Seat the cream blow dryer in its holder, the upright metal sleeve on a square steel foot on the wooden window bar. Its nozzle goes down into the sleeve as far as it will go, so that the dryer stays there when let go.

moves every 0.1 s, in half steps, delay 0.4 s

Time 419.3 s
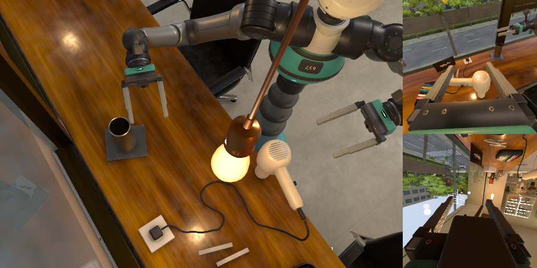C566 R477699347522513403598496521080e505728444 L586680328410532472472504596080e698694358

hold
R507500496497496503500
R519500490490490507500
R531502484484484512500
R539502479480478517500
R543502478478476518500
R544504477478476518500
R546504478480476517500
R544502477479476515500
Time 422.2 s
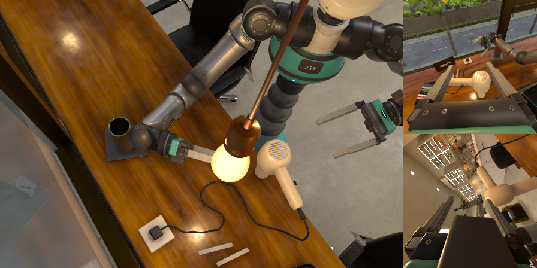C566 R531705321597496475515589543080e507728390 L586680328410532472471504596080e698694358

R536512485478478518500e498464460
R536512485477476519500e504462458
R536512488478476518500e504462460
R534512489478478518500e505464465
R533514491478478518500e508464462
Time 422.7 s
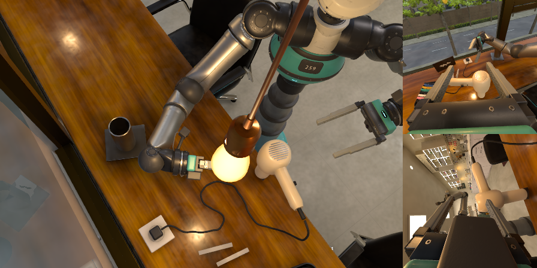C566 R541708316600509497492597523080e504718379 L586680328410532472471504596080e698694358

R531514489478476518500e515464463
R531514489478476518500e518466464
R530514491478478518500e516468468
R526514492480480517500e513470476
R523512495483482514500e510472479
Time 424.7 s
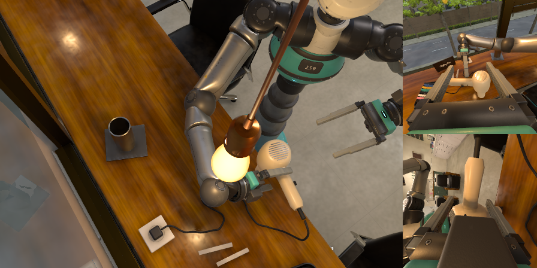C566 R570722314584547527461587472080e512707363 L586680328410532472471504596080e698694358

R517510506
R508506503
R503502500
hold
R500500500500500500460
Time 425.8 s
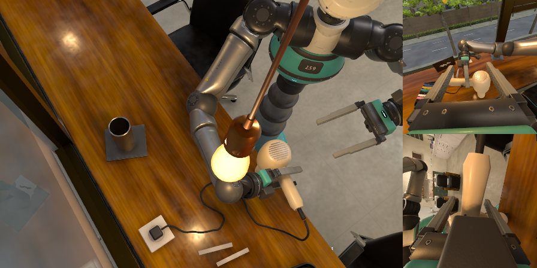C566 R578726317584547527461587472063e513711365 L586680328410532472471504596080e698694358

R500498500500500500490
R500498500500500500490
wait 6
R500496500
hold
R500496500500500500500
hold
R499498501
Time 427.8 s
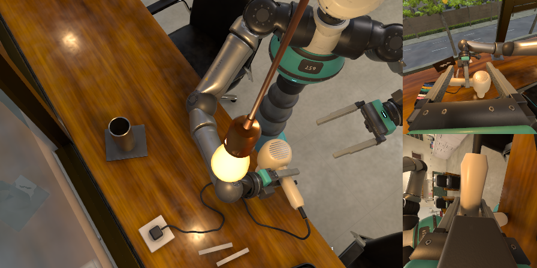C566 R578726317584547527460587471048e513711365 L586680328410532472471504596080e698694358

R479468501503530500500
R473466504501532499500e451494550
R466464505501534499500
R459464506501536499500
R456464506500536500500
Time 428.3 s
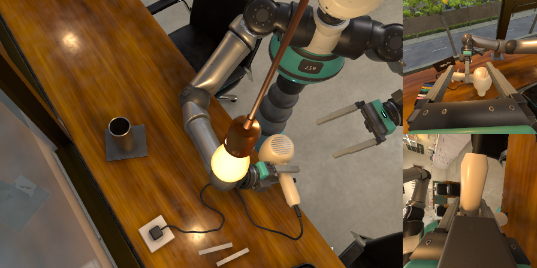C566 R574718317587547512456587479048e504710372 L586680328410532472472504596080e698694358

R453466509500536500500
R449466510501536499500
R445468512501536499500
R442468512501536499500
R440470513501536499500
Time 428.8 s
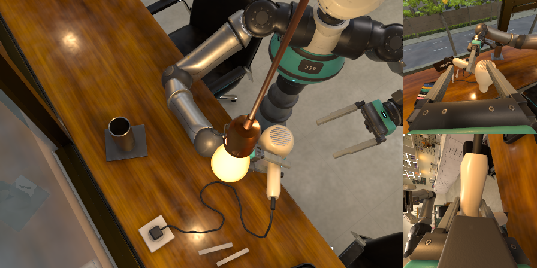C566 R564709318586547482451587494048e491706389 L586680328410532472472504596080e698694358

R436470514501536499500
R433472517501536499500
R433474520501534499500
R439476520501532499500e500350595
R440478519503530500500e517360578
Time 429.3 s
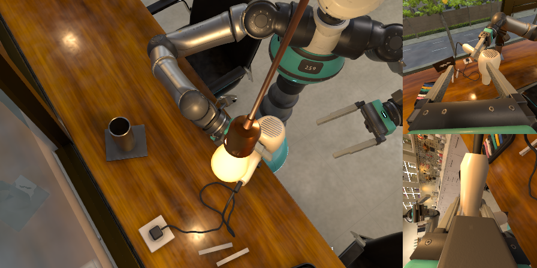C566 R549701321575547453453587512048e481695411 L586680328410532472472504596080e698694358

R430476517501534501500e529400570
R426476521500536500500e536424571
R420476524501536499500e536448568
R422478526501536499500e534468561
R419480525501538499500e534476559
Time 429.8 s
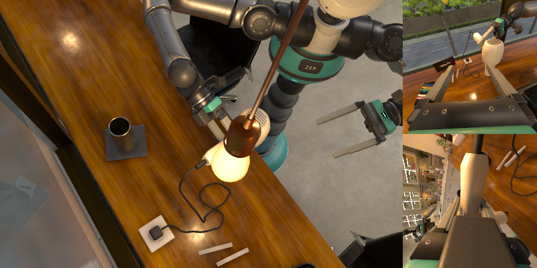C566 R532695326557547433459587527048e483662434 L586680328410532472472504596080e698694358

R418482527501538499500e534478553
R415482530501536499500e536474546
R413484531500536500500
R412486532500536500500
R410486534501536499500e533478529
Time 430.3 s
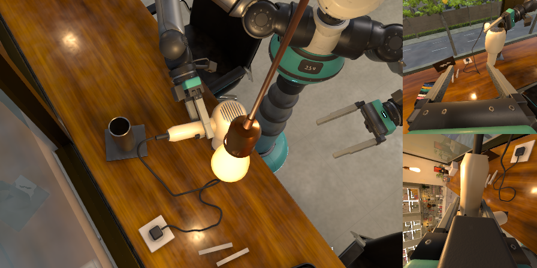C566 R510689333530547417470587539048e493653451 L586680328410532472472504596080e698694358

R406488535501538499500
R403488538500538500500
R400492541500536500500e524480510
R399492542499536499500e518482505
R397494544500536497500e516474496
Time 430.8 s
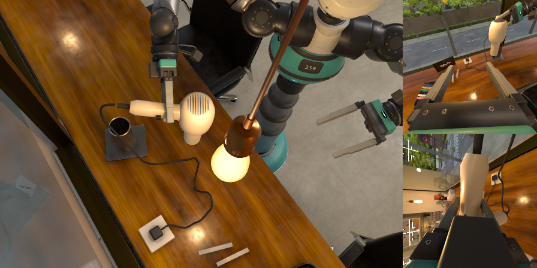C566 R485685341500548412485587547048e502645459 L586680328410532472472504596080e698694358

R400494544501534499500e513472487
R410496539500530500500e507478485
R419498537500526500500e502484484
R429498533500522500500e495494489
R442498526499514499500e489510497
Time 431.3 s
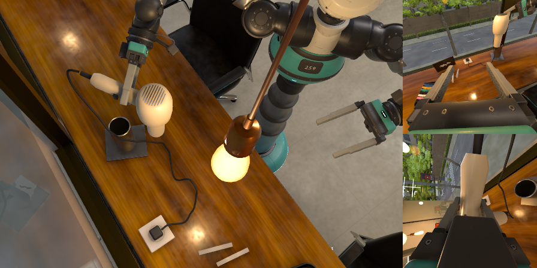C566 R457684352470548417502587549048e507639459 L586680328410532472471504596080e698694358

R454500522499508499500e484522504
R463500516e484528510
R477496511e487522507
R493498504499500499500e494510503
hold
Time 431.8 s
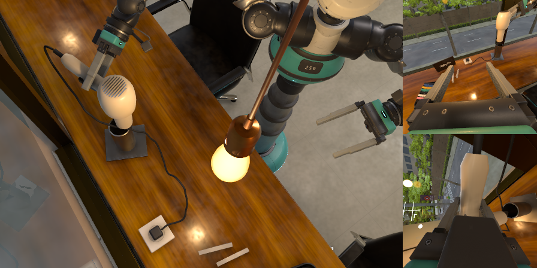C566 R437684361455548425511587548048e505639457 L586680328410532472471504596080e698694358

hold
R501496501499500499500
hold
R499498504
R491504511497500497500
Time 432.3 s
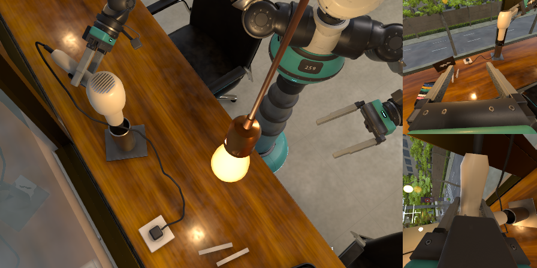C566 R433684363454547425511587548048e504642458 L586680328410532472472504596080e698694358

R483510517
R481516515497500494500
R481518507
R489514488
R493506476
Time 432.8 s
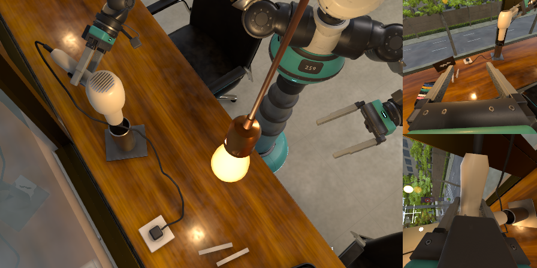C566 R432685364455547424512587547048e503646460 L586680328410532472472504596080e698694358

R498500469
R501496466
R503498463
R503496466
R503496472
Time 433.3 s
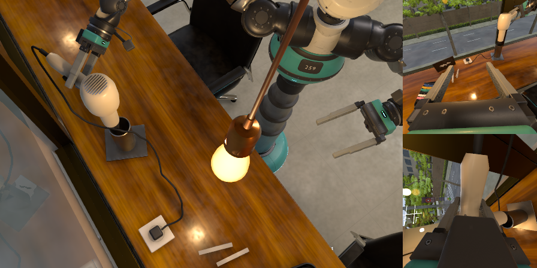C566 R428689362455548424514587547048e499648457 L586680328410532472471504596080e698694358

R503496477
hold
hold
R501496501
hold
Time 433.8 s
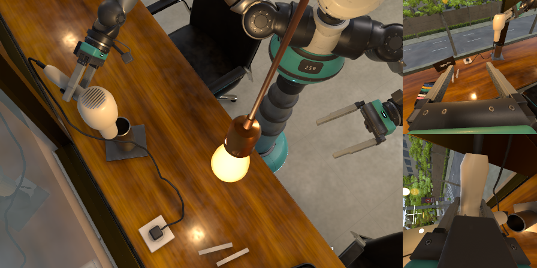C566 R428689353455548424514587547048e496644449 L586680328410532472471504596080e698694358

R501496501
R504496507499494499500
R510496513499488499500
R512498516496484499500
R514500514497480500500
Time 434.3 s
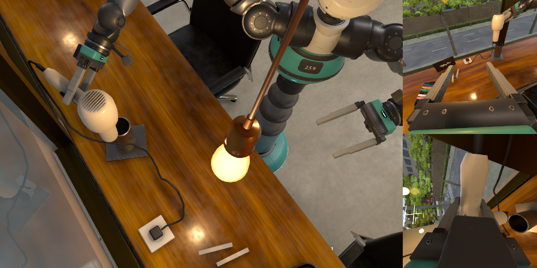C566 R428689352456548424514587547048e496644449 L586680328410532472471504596080e698694358

R513500513499482499500
R511502512499486499500
R508508509499492499500
R507514504499496499500
R504518504
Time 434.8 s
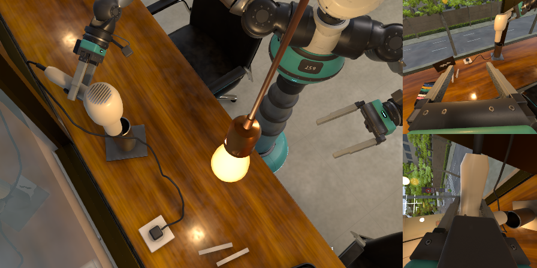C566 R431689356468547418507588548048e494658457 L586680328410532472472504596080e698694358

R504516504
R503508503
R501500501
hold
hold
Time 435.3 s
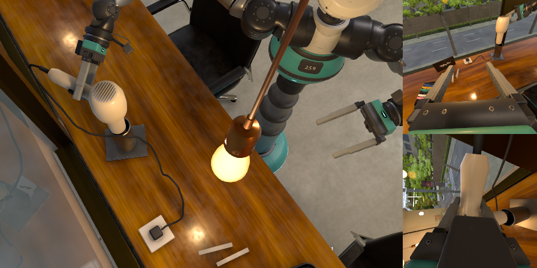C566 R432693358471547416504588547048e494662459 L586680328410532472472504596080e698694358

R503504506
R503510509500502497500
R501518510501504499500
R501526507
R501538504501502499500
R501546501
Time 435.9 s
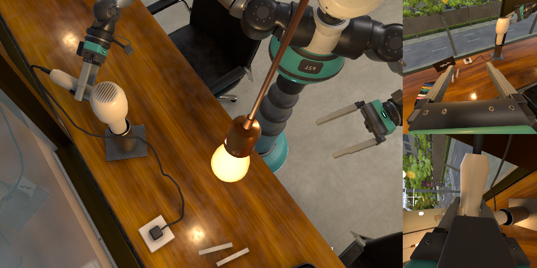C566 R433695359471547416505588547048e494662459 L586680328410532472471504596080e698694358

R503552500500500497500
R504554501
R503552503
R501550501
R503542500
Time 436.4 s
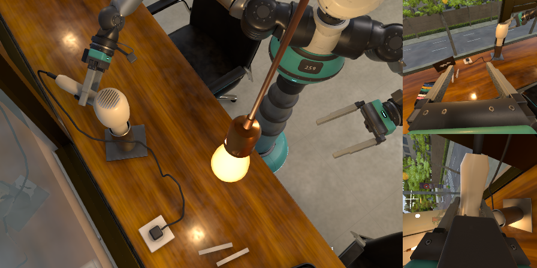C566 R433707360470548418506587548048e494666459 L586680328410532472472504596080e698694358

R503534500
R501524501
R501516501
hold
hold
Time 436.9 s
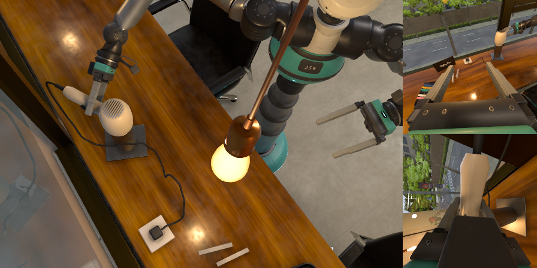C566 R433720360470548418506587549048e492672459 L586680328410532472471504596080e698694358

hold
R501502499501500501532
hold
hold
hold
hold
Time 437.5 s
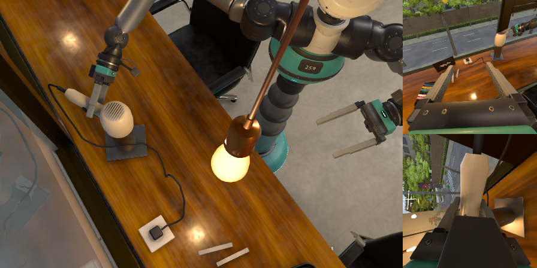C566 R432722360470548418507587548048e492674459 L586680328410532472471504596080e698694358

hold
R504494513
R511480531
R518466550
R523458561
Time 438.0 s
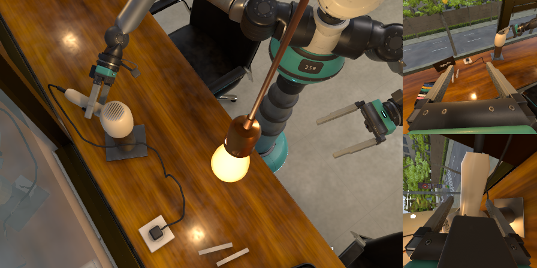C566 R433722360469548418507587549080e492674459 L586680328410532472471504596080e698694358

R524454563
R522446560
R519440551
R516438543
R512442533
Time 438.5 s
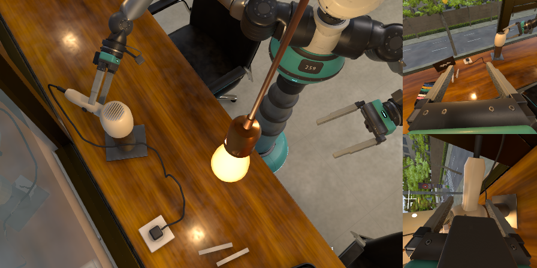C566 R437714371469548418506587549080e502670470 L586680328410532472471504596080e698694358

R507448524
R504462513e513496507
Re503504503
hold
R499500501
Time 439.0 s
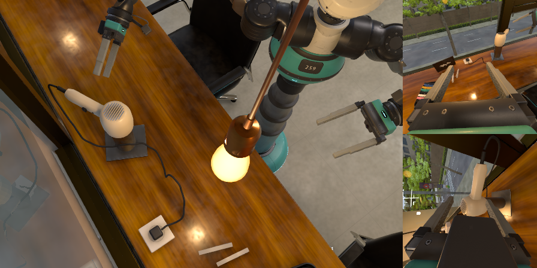C566 R442698383469548418506587549080e511665477 L586680329410532472472504596080e698694358

hold
R500500500
hold
hold
R500502500
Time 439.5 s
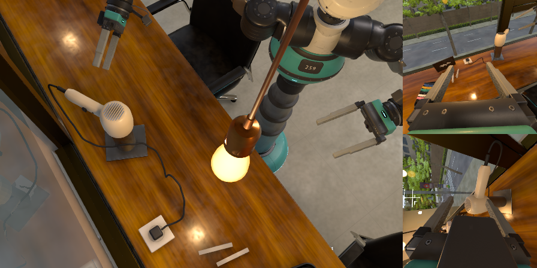C566 R442695385470548418506587549080e512665477 L586680328410532472472504596080e698694358

hold
R499502499
hold
R500500500
hold
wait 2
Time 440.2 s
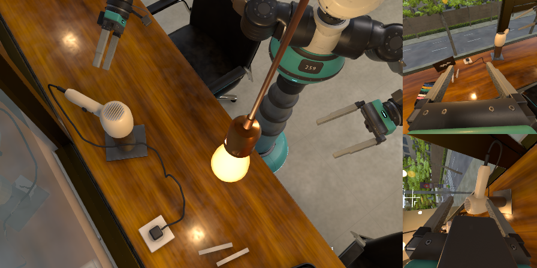C566 R442695384470548418506587549080e512666477 L586680328410532472471504596080e698694358

hold
hold
hold
hold
hold
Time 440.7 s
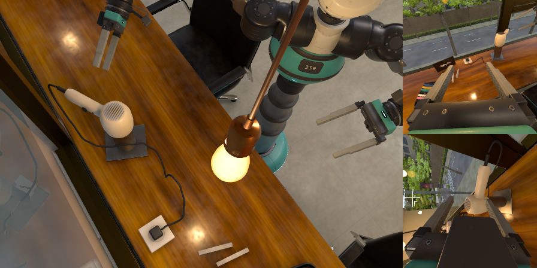C566 R442695384470548418506587549080e512666477 L586680328410532472471504596080e698694358

hold
hold
hold
hold
hold
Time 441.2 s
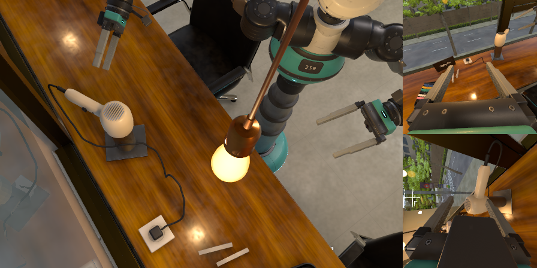C566 R442695384470548418506587549080e512666477 L586680328410532472471504596080e698694358

done
